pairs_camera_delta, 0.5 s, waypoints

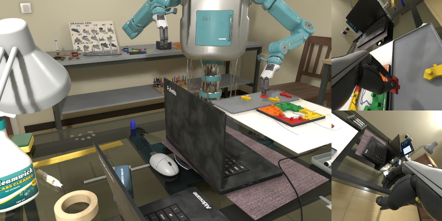R -12 -312 1268, 1 93 37, 9 37 -93, 31, tips 15 24 124, 24 70 125, 6 70 125. L 476 -89 1303, 1 93 37, 55 -32 78, 2, tips 15 -34 125, 16 -58 126, 6 -44 71. Base. Camera 469, -1 -93 -37

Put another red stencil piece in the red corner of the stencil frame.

R: position x=+0 y=+0 z=+0 grip=+1 thumb thumb_x=+0 thumb_y=+0 thumb_z=+0 index index_x=+0 index_y=+0 index_z=+0 middle middle_x=+0 middle_y=+0 middle_z=+0 | L: position x=+22 y=+31 z=-77 rotation rx=-0.8 ry=-42.1 rz=-17.1 grip=-2 thumb thumb_x=+1 thumb_y=-3 thumb_z=-1 index index_x=+1 index_y=+3 index_z=-1 middle middle_x=+0 middle_y=+0 middle_z=+0 | base forward=+0 left=+0 turn_left=+0.0
